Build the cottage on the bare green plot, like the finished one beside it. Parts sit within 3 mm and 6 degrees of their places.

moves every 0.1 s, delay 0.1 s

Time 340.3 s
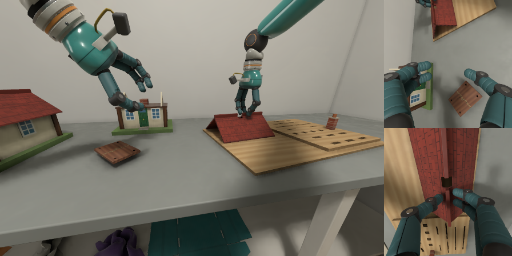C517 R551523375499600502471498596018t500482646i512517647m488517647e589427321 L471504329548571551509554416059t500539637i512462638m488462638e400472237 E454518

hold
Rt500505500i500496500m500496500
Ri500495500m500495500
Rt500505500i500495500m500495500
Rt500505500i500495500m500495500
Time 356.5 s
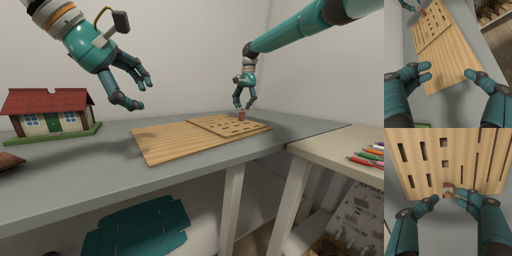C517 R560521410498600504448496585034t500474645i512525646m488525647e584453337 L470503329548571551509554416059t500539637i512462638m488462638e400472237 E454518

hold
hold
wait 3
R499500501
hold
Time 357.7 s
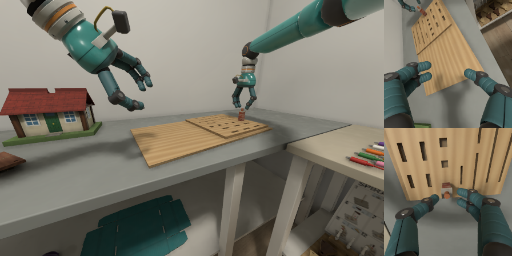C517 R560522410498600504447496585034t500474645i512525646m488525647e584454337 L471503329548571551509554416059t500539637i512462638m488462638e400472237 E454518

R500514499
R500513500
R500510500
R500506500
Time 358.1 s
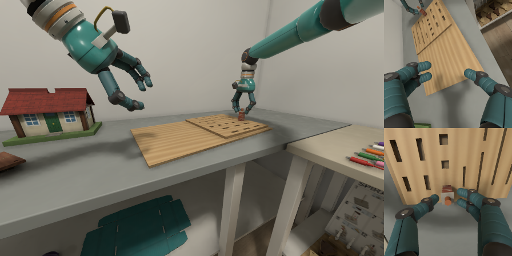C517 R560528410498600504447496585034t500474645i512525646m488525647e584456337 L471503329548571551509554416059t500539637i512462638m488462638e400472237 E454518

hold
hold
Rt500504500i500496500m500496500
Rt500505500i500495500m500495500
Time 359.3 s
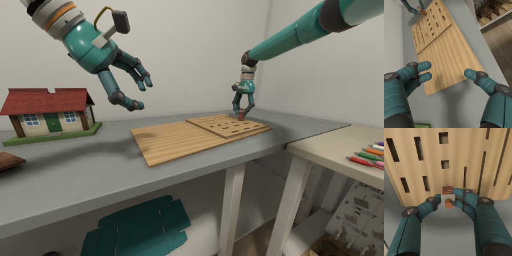C517 R560529410498600504447496585018t500482646i512517647m488517647e584457337 L470503329548571551509554416059t500539637i512462638m488462638e400472237 E454518

hold
Rt500507498i500494498m500494498
hold
hold
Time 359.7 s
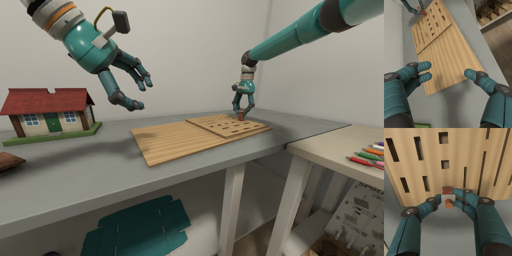C517 R560529410498600504447496585017t500483646i512517646m488516647e584457337 L470503329548571551509554416059t500539637i512462638m488462638e400472237 E454518

R500495500
R499488500
R497481499500501500500
R493476497500503500500
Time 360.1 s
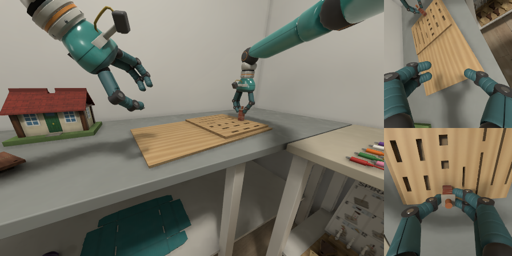C517 R559524410498600504448496585017t500483646i512516646m488516647e584455337 L470503329548571551509554416059t500539637i512462638m488462638e400472237 E454518

R482471495500508500500
R471468492500512500500
R466467490500514500500
R465467489500515500500
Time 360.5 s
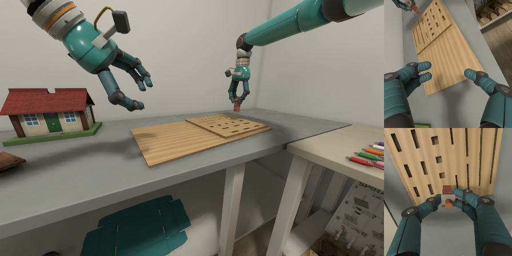C517 R549510406498600504462496592017t500483646i512516646m488516647e583451337 L471503329548571551509554416059t500539637i512462638m488462638e400472237 E454518

R465468489500515500500
R465469490501515501500
R465469490501515501500
R465469489500515500500
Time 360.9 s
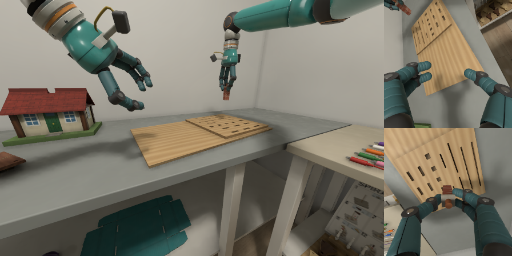C517 R533496401499600505484494599017t500483646i512516646m488516647e578453340 L470503329548571551509554416059t500539637i512462638m488462638e400472237 E454518

R465469489500515500500e476504512
R468471490500514500500e477501509
R476478493500510500500
R484486496500507500500
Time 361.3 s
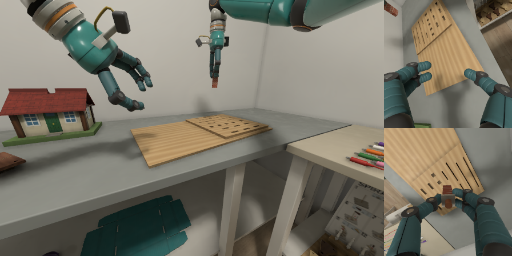C517 R520484397501600506503494600017t500483646i512516646m488516647e568454344 L471503329548571551509554416059t500539637i512462638m488462638e400472237 E454518

R492494498
R498498499
hold
hold
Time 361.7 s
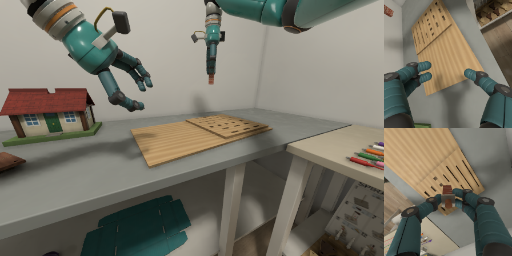C517 R518482396501600506506494600017t500483646i512516646m488516647e566454345 L471503329548571551509554416059t500539637i512462638m488462638e400472237 E454518

B501500501
B506503508
B516508520
B527514535
B536519548
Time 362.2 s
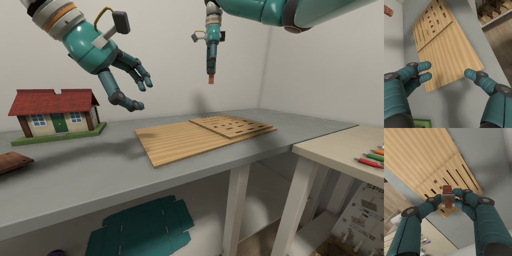C517 R518482396500600506506494600017t500483646i512516646m488516647e561454347 L471503329548572551509554416059t500539637i512462638m488462638e397472236 E454518

B543524559
B549527566
B552529570
B553530571
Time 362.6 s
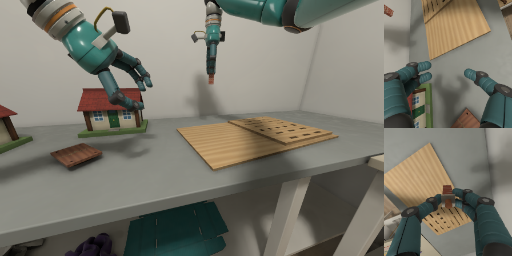C517 R518482396501600506506494600017t500483646i512516646m488516647e559454347 L470503329548571551509554416059t500539637i512462638m488462638e396472235 E454518

B551529569
B547526564
B541523556
B533518545
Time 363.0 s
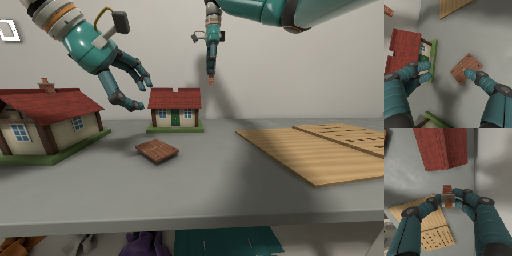C518 R518482396501600506506494600017t500483646i512516646m488516647e561454346 L470504329549571551509554416059t500539637i512462638m488462638e398472236 E454518

B523512532
B512506517
hold
hold
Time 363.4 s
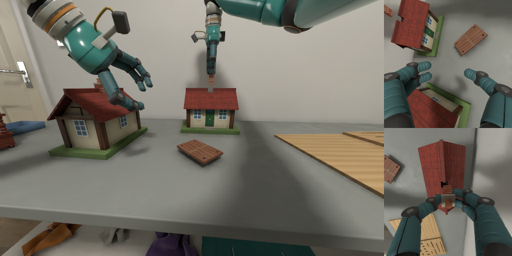C518 R518482396501600506506494600017t500483646i512516646m488516647e567454345 L471504329549571551509554416059t500539637i512462638m488462638e401472237 E454518

hold
hold
hold
hold
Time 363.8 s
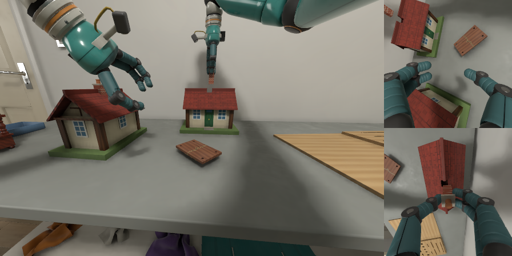C517 R518482396501600506506494600017t500483646i512516646m488516647e566454345 L471503329548571551509554416059t500539637i512462638m488462638e400472237 E454518

hold
R498501499499499499500
R496502498498498499500
R496505498499498499500e499498500
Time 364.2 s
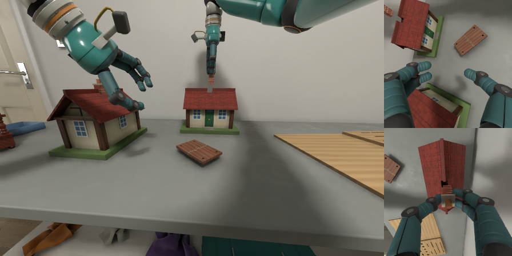C517 R517482396502600505505495600017t500483646i512516646m488516647e565455345 L471503329548571551509554416059t500539637i512462638m488462638e400472237 E454518

R498507499e502495499
R500505499
hold
hold
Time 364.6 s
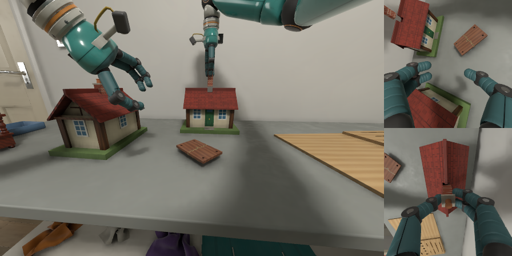C517 R517484396502600504504496600017t500483646i512516646m488516647e566453345 L470503329548571551509554416059t500539637i512462638m488462638e400472237 E454518

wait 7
R501500500
hold
R500500500
hold
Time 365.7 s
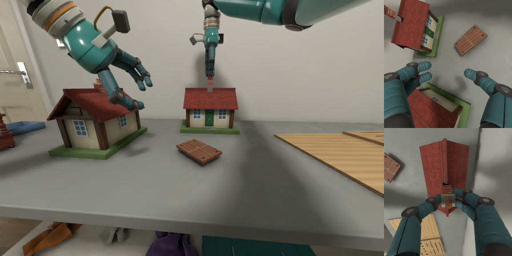C517 R517484396502600504504496600017t500483646i512516646m488516647e566453345 L470503329548571551509554416059t500539637i512462638m488462638e400472237 E454518

hold
R500500500499500500500
R500501499499501500500
hold
Rt500508497i500496499
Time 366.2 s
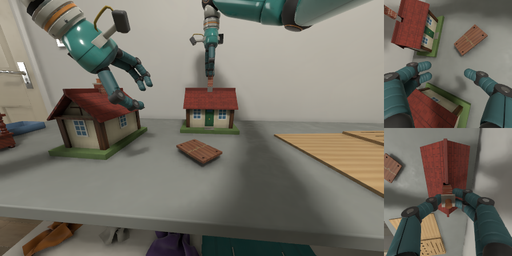C517 R517484395502600503505497600017t500483646i512516646m488516647e566453345 L470503329548571551509554416059t500539637i512462638m488462638e400472237 E454518

hold
hold
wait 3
R500500501
R500501501500499501500
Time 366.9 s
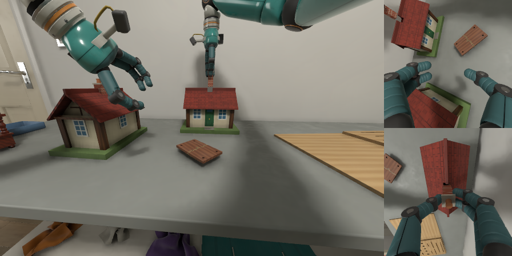C517 R517484395502600503505496600016t500483645i512517647m488516647e566453345 L470503329548571551509554416059t500539637i512462638m488462638e400472237 E454518

R500503500
R500504500
R500505500501500500500
R500505500
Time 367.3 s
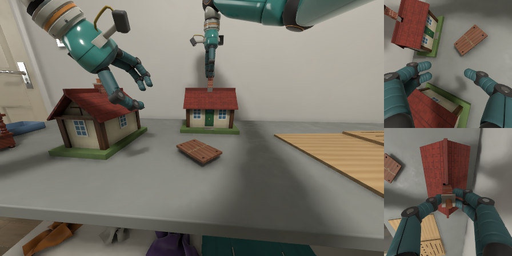C517 R517486395501600504504496600016t500483645i512517647m488516647e567454345 L470503329548571551509554416059t500539637i512462638m488462638e400472237 E454518

hold
hold
hold
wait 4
R500503500
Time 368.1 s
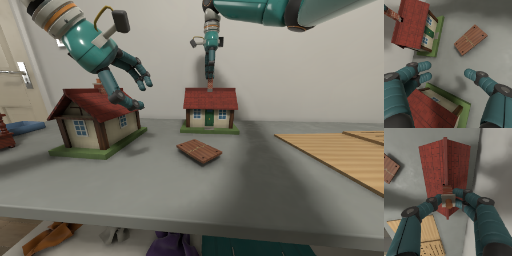C517 R517487395501600504504496600016t500483645i512517647m488516647e567454344 L470503329548571551509554416059t500539637i512462638m488462638e400472237 E454518

R500506500
R500507500
R500506500
hold
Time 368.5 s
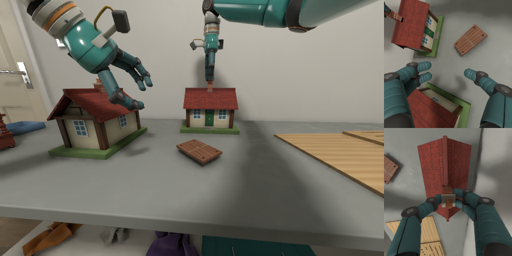C517 R517489395501600504504496600016t500483645i512517647m488516647e568454344 L470503329548571551509554416059t500539637i512462638m488462638e400472237 E454518

hold
R500500500
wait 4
R500506500
R500512500
R500514500
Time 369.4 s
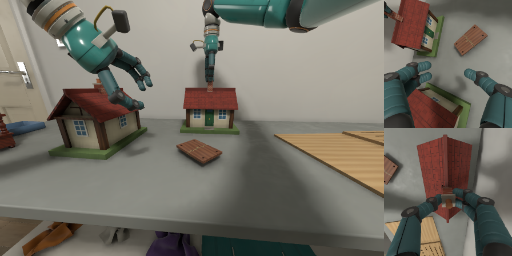C517 R517491395501600504504496600016t500483645i512517647m488516647e569455344 L470503329548571551509554416059t500539637i512462638m488462638e400472237 E454518

R500513500
R500511500
R500507500t500505499m500496499
R500503500t500502500i500499500m500498500
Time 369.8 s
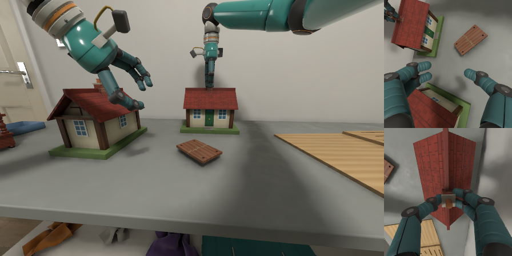C517 R517497395501600504504496600016t500483645i512517647m488516647e570456344 L470503329548571551509554416059t500539637i512462638m488462638e400472237 E454518

Rt500499500i500501500m500501500
Rt500498500i500502500m500502500
Rt500497500i500504500m500504500
Rt500496500i500505500m500505500
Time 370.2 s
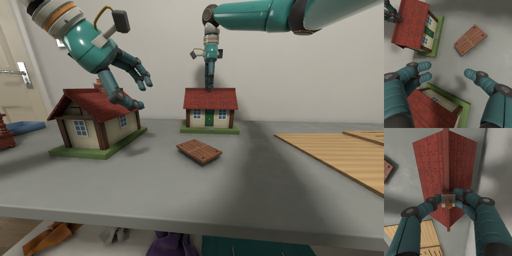C517 R517497395501600504504496600020t500481646i512518647m488518647e570456344 L470503329548571551509554416059t500539637i512462638m488462638e400472237 E454518

Rt500493500i500506500m500507500
hold
hold
hold
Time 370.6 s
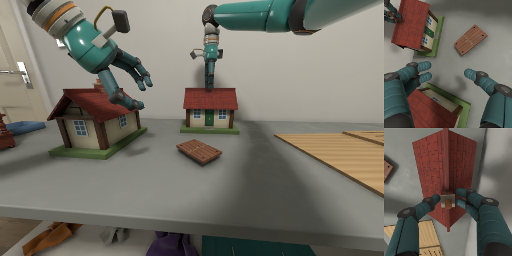C517 R517497395501600504504496600033t500475646i512524647m488525647e570456344 L470503329548571551509554416059t500539637i512462638m488462638e400472237 E454518

hold
hold
R500490500t500493500i500508500m500507500
R500478498t500484500i500516500m500515500
R501466492t500477500i500523500m500523500
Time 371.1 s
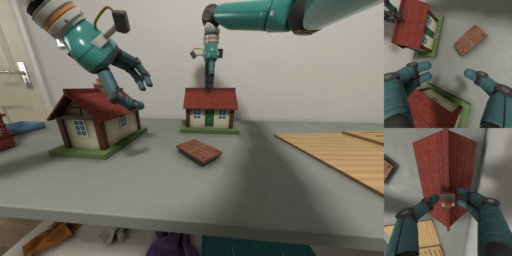C517 R517494395501600504504496600041t500470646i512528647m488528647e569455344 L470503329548571551509554416059t500539637i512462638m488462638e400472237 E454518

R503461483t500474499i500526499m500526499
R506471468t500474499i500525499m500528499
R508485454t500473499i500524500m500523500
R509493448t500482500
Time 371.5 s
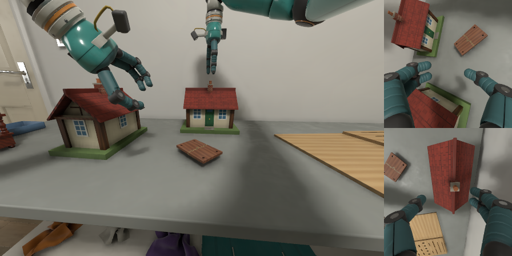C517 R519481385501600505504495600102t500440646i512558647m488559647e576448340 L470503329548571551509554416059t500539637i512462638m488462638e400472237 E454518

R509495449t500491500i500510500m500510499
R507497460t500497499i500506499m500506499
R505498473t500499500
R502500487
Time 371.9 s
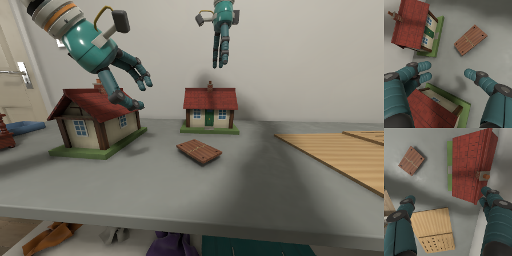C517 R523479365502600505504495600126t500426646i512573647m488573647e587438330 L470503329548571551509554416059t500539637i512462638m488462638e400472238 E454518

hold
R500500500
hold
hold
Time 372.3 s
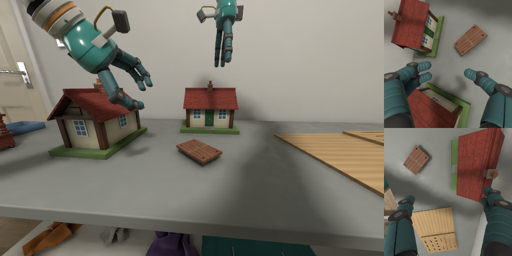C517 R523478363502600504504496600126t500425646i512574646m488574646e587438329 L470503329548571551509554416059t500539637i512462638m488462638e400472237 E454518

hold
hold
hold
hold
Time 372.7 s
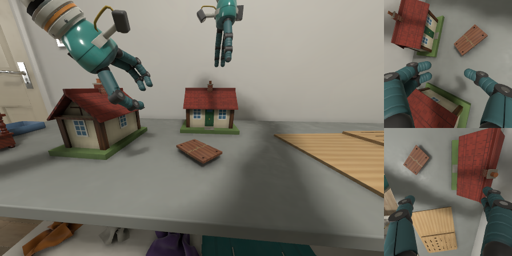C517 R523478363502600504504496600126t500425646i512574646m488574646e587438329 L470503329548571551509554416059t500539637i512462638m488462638e400472237 E454518

hold
hold
hold
hold
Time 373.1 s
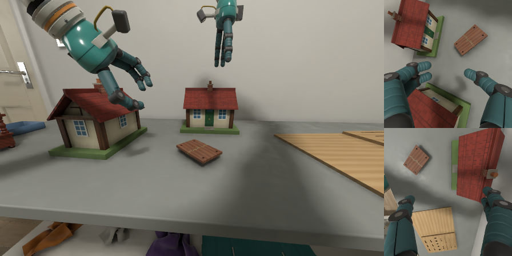C517 R523478363502600504504496600126t500425646i512574646m488574646e587438329 L470503329548571551509554416059t500539637i512462638m488462638e400472237 E454518

done
